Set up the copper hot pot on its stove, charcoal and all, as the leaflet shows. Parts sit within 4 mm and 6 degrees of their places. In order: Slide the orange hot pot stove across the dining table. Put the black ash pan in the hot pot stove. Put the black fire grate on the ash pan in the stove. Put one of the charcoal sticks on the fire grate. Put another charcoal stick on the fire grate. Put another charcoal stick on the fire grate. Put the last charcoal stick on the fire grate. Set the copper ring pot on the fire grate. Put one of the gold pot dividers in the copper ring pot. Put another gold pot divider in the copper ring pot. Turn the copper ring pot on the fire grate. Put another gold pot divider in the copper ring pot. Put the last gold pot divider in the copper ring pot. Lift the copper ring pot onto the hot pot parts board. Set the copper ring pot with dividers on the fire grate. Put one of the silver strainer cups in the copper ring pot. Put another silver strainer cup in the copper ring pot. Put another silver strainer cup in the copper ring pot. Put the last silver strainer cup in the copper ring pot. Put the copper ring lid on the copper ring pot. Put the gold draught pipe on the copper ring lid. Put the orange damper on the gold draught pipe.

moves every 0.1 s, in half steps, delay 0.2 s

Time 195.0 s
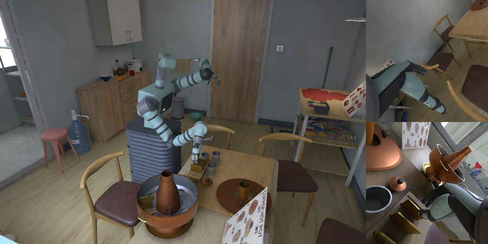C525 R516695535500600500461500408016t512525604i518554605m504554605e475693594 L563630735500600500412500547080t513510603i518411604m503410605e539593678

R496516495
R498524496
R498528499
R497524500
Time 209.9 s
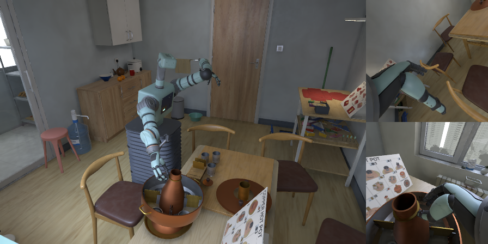C525 R476656453555582484472500404024t513522604i518558605m504557605e451667540 L562630735500600500412500547080t513510603i518411604m503410605e539593678

Rt500499500m500501500
Rt500494500i500506500m500506500
Rt500488500i500511500m500512500
Rt500484500i500516500m500516500
Rt500482500i500517500m500518500
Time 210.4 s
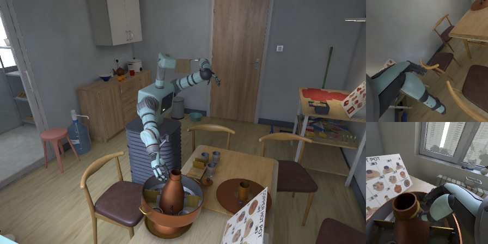C525 R477657453555582484472500404030t512518605i518561605m504561605e451667540 L562630734500600500412500547080t513510603i518411604m503410605e539593678

Rt500485500i500514500m500514500
hold
hold
hold
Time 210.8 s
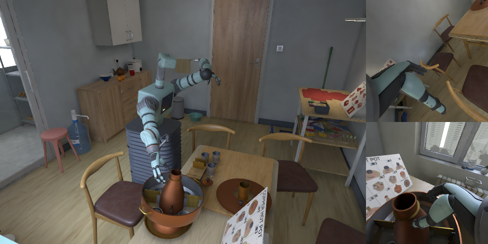C525 R476657453555582484472500404072t512497605i518581606m504581605e451667540 L562630735500600500412500547080t513510603i518411604m503410605e539593678

R500494503500494503500
R503492502501482506500
R506490502499476507500
R507490501499474507500
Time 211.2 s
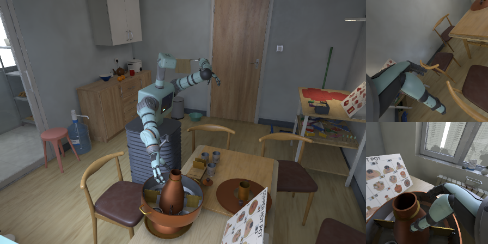C525 R477656453554583487476500403074t512496605i518582606m504582605e451665539 L562630735500600500412500547080t513510603i518411604m503410605e539593678

R507490501501472508500
R509492502500472510500
R508492503500472510500
R508490503501472508500
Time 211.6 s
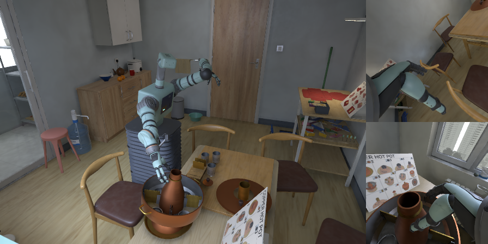C525 R479656453549587499499500400074t512496605i518582606m504582605e449660536 L562629735500600500412500547080t513510603i518411604m503410605e539593678

R512496501501480506500
R516504502499488504500
R519512505
R524516506
